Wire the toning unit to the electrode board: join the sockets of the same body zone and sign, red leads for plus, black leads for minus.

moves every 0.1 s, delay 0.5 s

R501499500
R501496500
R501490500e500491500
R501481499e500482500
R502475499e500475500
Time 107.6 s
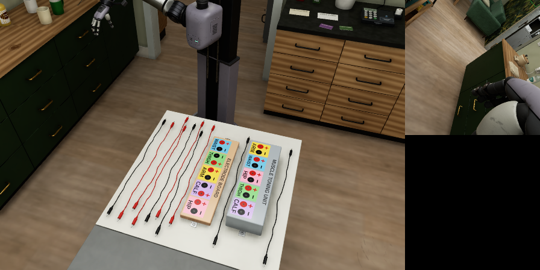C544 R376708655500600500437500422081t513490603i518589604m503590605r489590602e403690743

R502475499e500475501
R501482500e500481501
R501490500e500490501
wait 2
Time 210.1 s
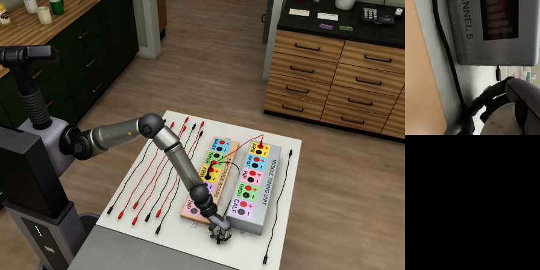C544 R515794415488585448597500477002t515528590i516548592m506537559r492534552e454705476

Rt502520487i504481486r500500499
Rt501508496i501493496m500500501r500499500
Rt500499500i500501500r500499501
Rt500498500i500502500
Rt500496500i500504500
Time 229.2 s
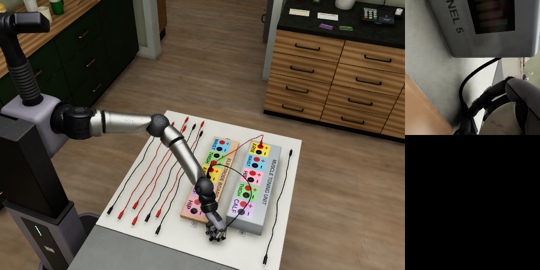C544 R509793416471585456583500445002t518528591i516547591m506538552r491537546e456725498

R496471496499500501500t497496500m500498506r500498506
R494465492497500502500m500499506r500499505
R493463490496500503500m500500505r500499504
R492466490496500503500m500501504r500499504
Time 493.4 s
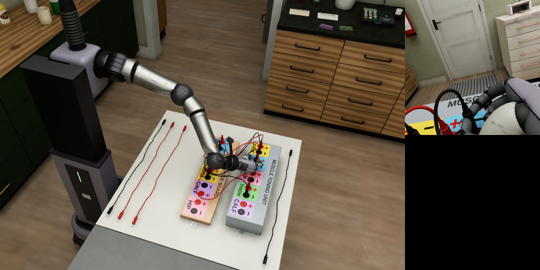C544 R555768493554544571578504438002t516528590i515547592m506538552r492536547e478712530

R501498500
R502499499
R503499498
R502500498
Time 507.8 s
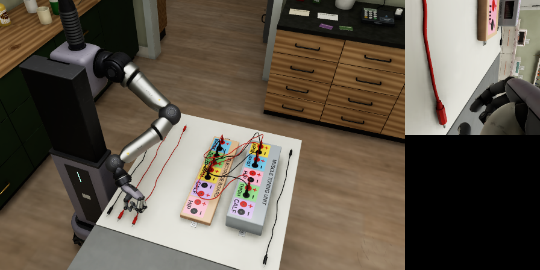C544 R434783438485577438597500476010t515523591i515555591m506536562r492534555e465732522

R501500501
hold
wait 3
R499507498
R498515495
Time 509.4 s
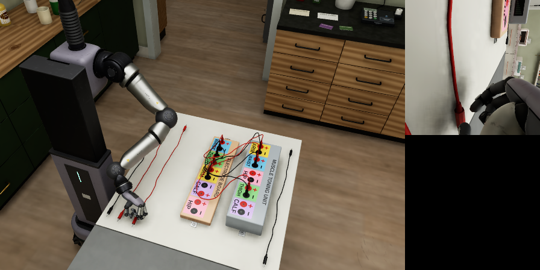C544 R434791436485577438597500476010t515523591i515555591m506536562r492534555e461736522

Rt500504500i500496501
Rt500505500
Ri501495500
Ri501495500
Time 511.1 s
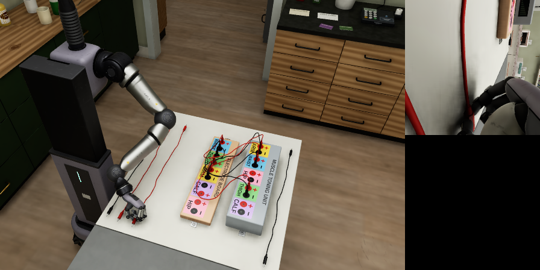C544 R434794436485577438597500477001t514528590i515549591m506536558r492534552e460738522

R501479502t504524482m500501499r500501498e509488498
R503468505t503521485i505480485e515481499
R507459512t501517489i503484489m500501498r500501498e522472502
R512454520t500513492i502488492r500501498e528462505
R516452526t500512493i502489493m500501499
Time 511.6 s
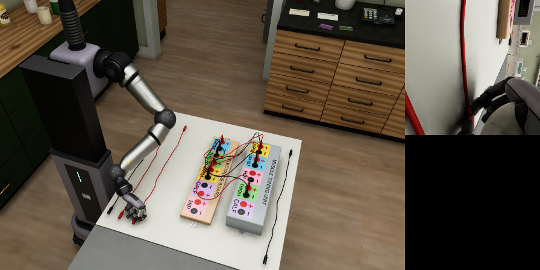C544 R434794436485577438597500477001t515528591i515548592m506536554r492534549e460738522

R519454531500500500500t501514491i502486491r500501500
R518459531t502516490i501484489m500500501
R514466527t504518489i503482487
R508476520t504520487i504480484
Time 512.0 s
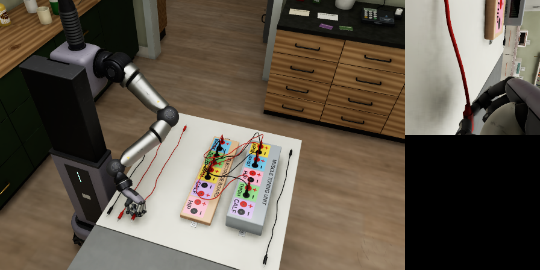C544 R435786437485577438597500477002t516528591i516548592m506537553r492535547e464733522

R503486512t505522485i505478482
Ri505479482
Rt505518489i504482486m500501499
Rt504514492i503485490r500501499
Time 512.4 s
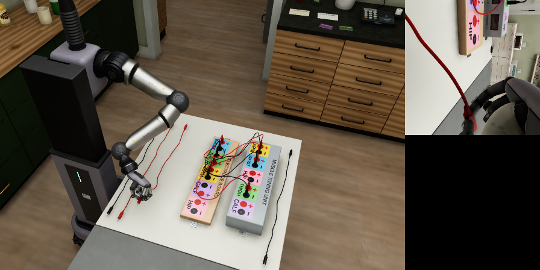C544 R441771446485576437597500477002t513529590i516548592m506538552r492536546e475714524

Rt503511494i502488492r500500499
Rt503511494
hold
hold
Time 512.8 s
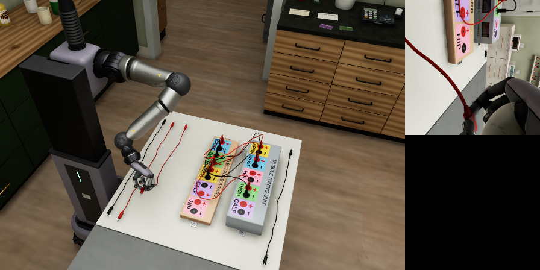C544 R443765451485577438597500477002t513529590i516548592m506538553r492537547e476692520

B499500500
B492500500
R499499501 B480499500
B465498500
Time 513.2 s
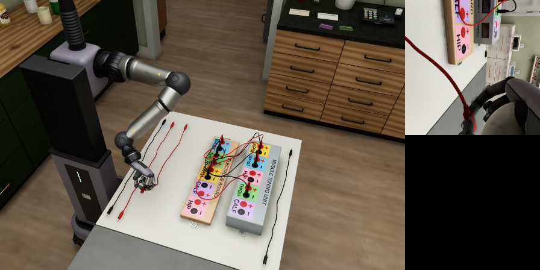C544 R443765451485577438597500477002t514529590i517548592m506539552r492537546e476692520

Rm500499501r500500501 B453497500
B444497500
B441497499
B441497499
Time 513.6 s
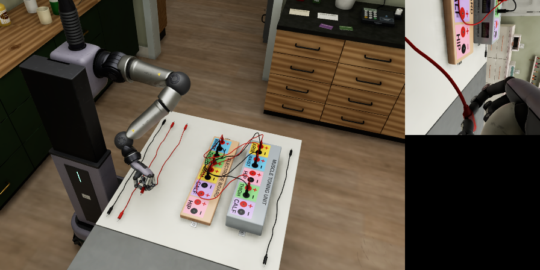C544 R443765450485577438597500477002t514528590i517548592m506539552r492537546e475692519

B446497500
B454498500
B465498500
B478499500
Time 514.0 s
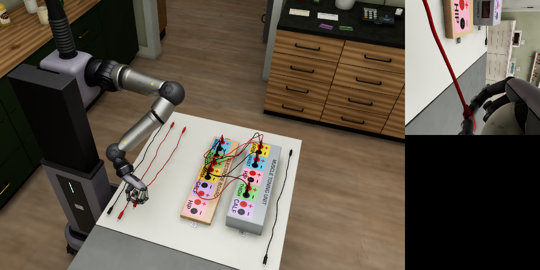C544 R437765432485577438597501477002t514528590i517548592m506538552r492537546e470692501

hold
hold
hold
hold
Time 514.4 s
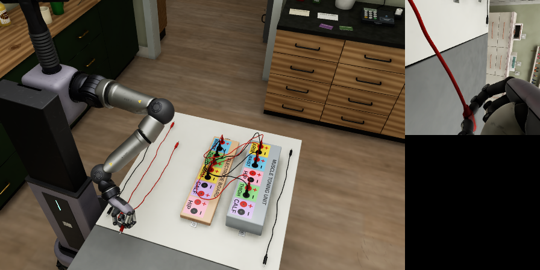C544 R430765408485577438597500477002t514528590i517548592m506538553r492537546e462692478

hold
Rt504511495
hold
hold
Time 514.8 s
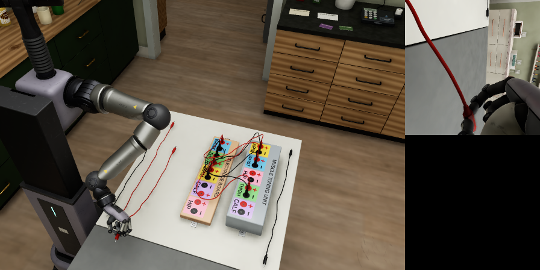C544 R428765404485577438597500477002t514528590i517548592m506538553r492537546e461691473

hold
hold
hold
R508497507502500500500
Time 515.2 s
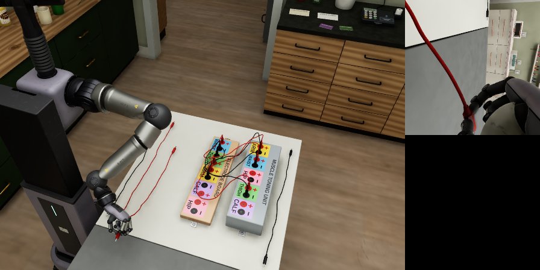C544 R428765404485577438597500477002t514528590i517548592m506538553r492537546e461692473

R519494514504500499500
R534489524507500498500
R546486531511499497500
R554484537514499497500t501513493i501488492
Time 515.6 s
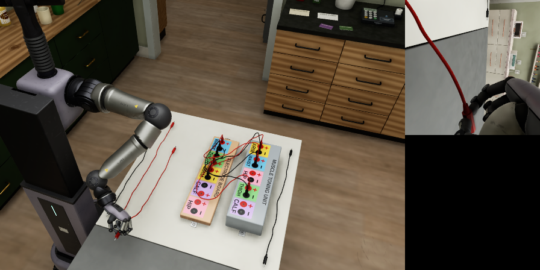C544 R428765404485577438597500477002t517528590i517547591m506538553r492537546e461692473

R556483538516498497500t501516491i502486490
R556483539517498496500t501518490i502484489
R554483537518499496500t502520488i504482487
R553484537519499495500t502522486i505481485e474464509
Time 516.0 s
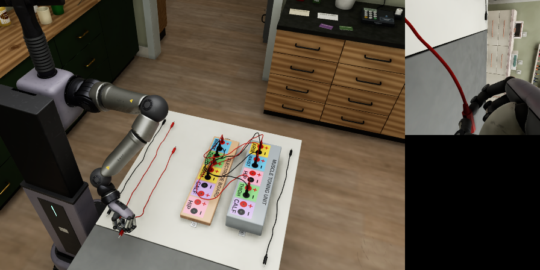C544 R433764407485579441597501476002t517528590i517547591m506538553r492537546e458679472

R552484536520499495500t502524483i505479482e480474508
R551485535521499495500e487482509
R551485534521499496500t502526482i506478482e493489509
R550485534521499496500e498494509
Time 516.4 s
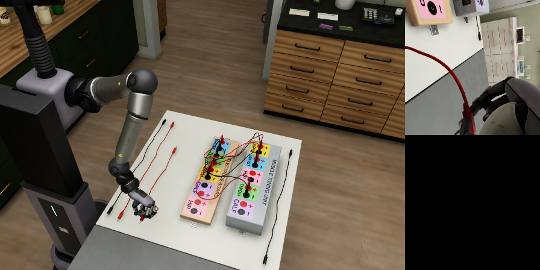C544 R450760419488588455597501477002t517528590i516547591m506538553r492537546e450657477

R549486534522500496500e503498509
R548486534522500495500e502500503
R548487534522500495500t500523482i506477480e500502496
R548488534522500495500e501505492
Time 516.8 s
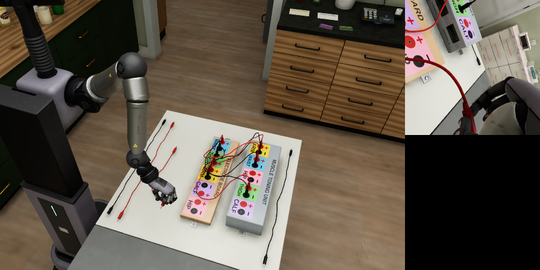C544 R468755431494597475598501478001t518529590i516547591m506538553r492537546e444647481

R548488534522500495500
R549490535522500496500
R550491536522499496500
R551493536522499496500
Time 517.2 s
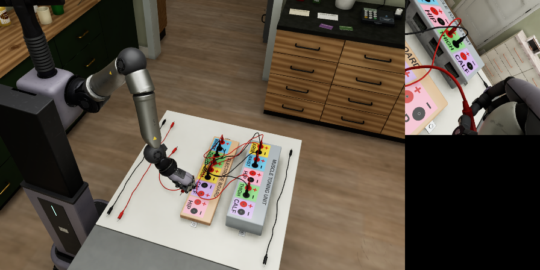C544 R485751443498600498598501480000t519530591i515547591m506538553r492537546e443646483

R551494536521500495500t499523482
R552497536521500495500
R550498535519500495500
R536499526514500497500
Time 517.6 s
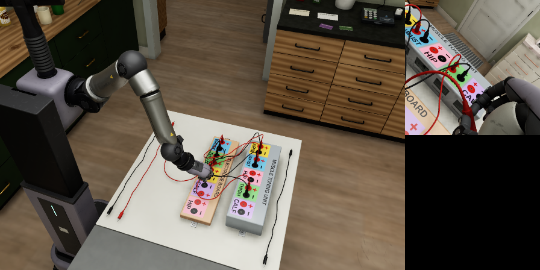C544 R501747454504597523598501480000t519530591i515547591m506538553r492537546e444648481

hold
Rt498522484i505478481
Rt497518488i504480486m500501499
R500499501t496514491i503484489r500500499
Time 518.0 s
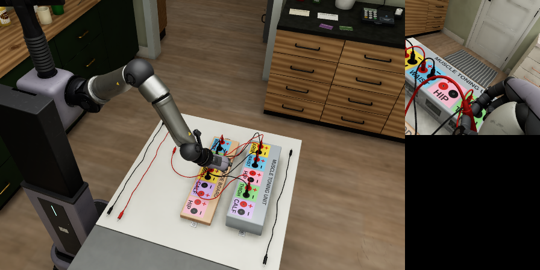C544 R518746467508589545598501481000t519530591i515547591m506538553r492537546e449654479

Rt497511493i503486491
Rt500511494
Rr500500501
hold
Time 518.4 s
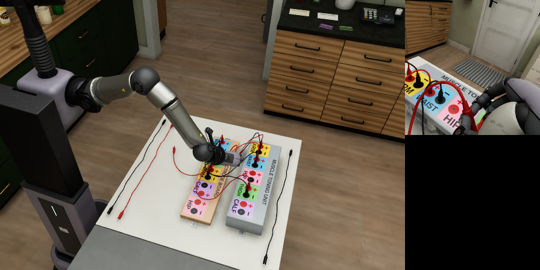C544 R527746473509583556598501481000t518530591i515547592m506538553r492537546e453660479

hold
hold
hold
hold
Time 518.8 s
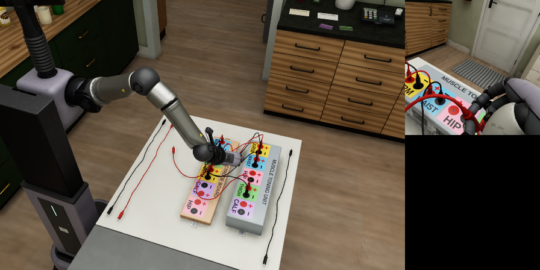C544 R528745473510582556598501481001t511529590i515547592m506539552r492537546e453660479

Rt504512495m500499501
hold
hold
hold
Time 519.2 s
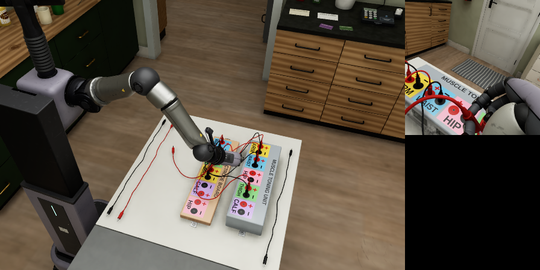C544 R528745473510582556598501481001t511529590i515547592m506539552r492537547e453660479

R517503512506500498500
R535508522511500497500
R549518528514500496500
R551527526514500496500t504513494i503486490
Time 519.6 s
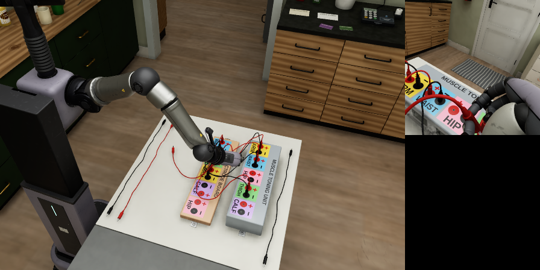C544 R528745473510582556598501481001t512529590i515547592m506538552r492537547e453660479

R544534518513500497500t504516492i504484488
R533537509511500497500t505518490i505482485
R522535503507500498500t505520488i505480483
R514529501t506523486i506478481
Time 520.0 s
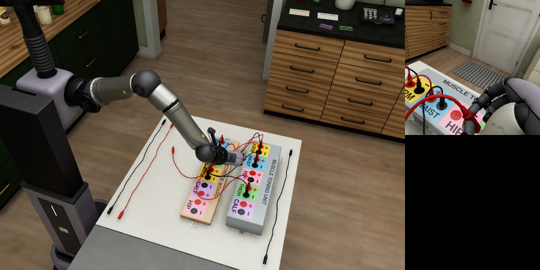C544 R532746476511579560598500481001t512529590i515547592m506538553r492537547e455664478

R507518501t506522487
Rt505518490i504482485m500501499r500500499
Rt504513494i503485489
Rt504511496i503487491
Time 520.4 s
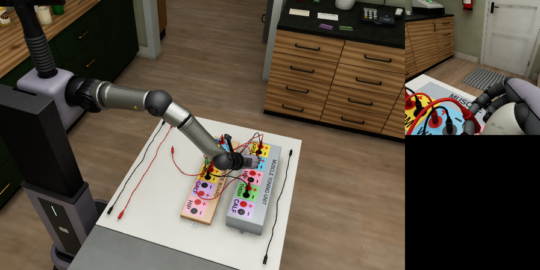C544 R547756482513569571598500482001t512529590i515547592m506538553r492537547e462684478

hold
Rt504512495m500499501r500500501
hold
hold
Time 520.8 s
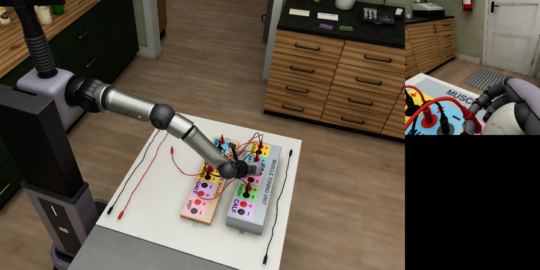C544 R551763483513567573598500482001t512529590i516547592m506538552r492537547e464698479

R498499501
hold
hold
hold
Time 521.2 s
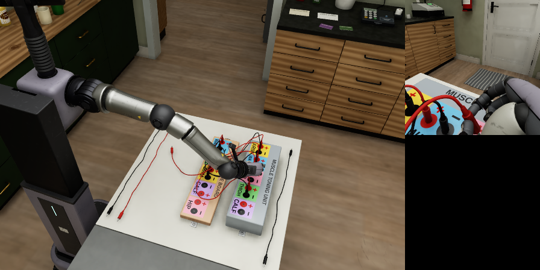C544 R551764483514567573598500482002t514528591i515547592m506538552r492537546e464698479

hold
R500503506502500499500
R501507510504500499500
R501510513506500498500
R501510512506500498500
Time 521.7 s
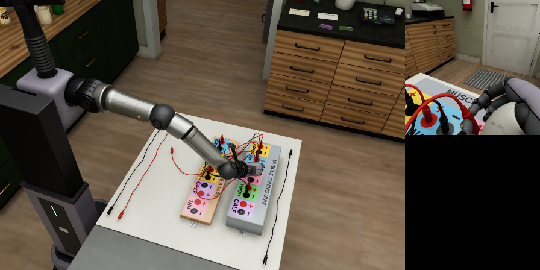C544 R551764483514567573598499482001t514528591i515547592m506538553r492537547e464698479

R500509508505500498500
R499507505
R499504502502500499500
hold
